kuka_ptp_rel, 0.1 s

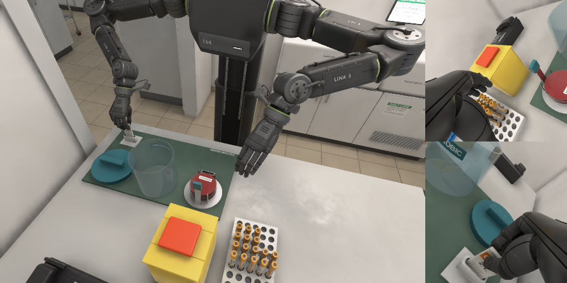R joints 58 75 -92 127 26 -47 65, 424 -255 92, 1 0 -100, 98 21 1, 1, tips 13 31 104, 17 46 105, 3 44 104, -11 42 103, -24 42 92. L joints 97 70 -105 122 62 -52 45, 492 236 227, 0 -1 -100, -95 30 0, 81, tips 13 20 98, 18 -98 99, 3 -99 100, -11 -99 97, -23 -95 80. Torso joints 818. Base. Camera 912 297 711, -64 -27 -72, -40 91 2

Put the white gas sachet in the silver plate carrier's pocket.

R: PTP_REL {A1 0.69, A2 0.43, A3 0.34, A4 0.80, A5 1.15, A6 -0.63, A7 -0.62}
R: GRIP(0.0)
